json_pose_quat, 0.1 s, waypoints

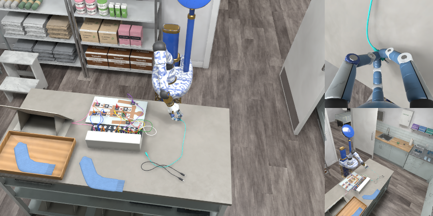R 465 136 51, 12 46 -88, -34 -81 -48, 0, tips 0 -5 142, 9 2 145, -10 1 145. Base. Camera 1849 149 1796, -64 -7 -76, -12 99 1
{"arm": {"position": [0.465, 0.136, 0.051], "rotation": [0.247, -0.951, 0.184, -0.014], "gripper": 0.000, "thumb": [0.000, -0.005, 0.142], "index": [0.009, 0.002, 0.145], "middle": [-0.010, 0.001, 0.145]}, "base": [0.000, 0.000, 0.000]}

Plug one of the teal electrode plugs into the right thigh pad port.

{"arm": {"position": [0.423, 0.102, 0.051], "rotation": [0.246, -0.953, 0.176, -0.009], "gripper": 0.013, "thumb": [0.000, 0.008, 0.133], "index": [-0.016, -0.009, 0.126], "middle": [0.016, -0.009, 0.126]}, "base": [0.000, -0.001, 0.000]}
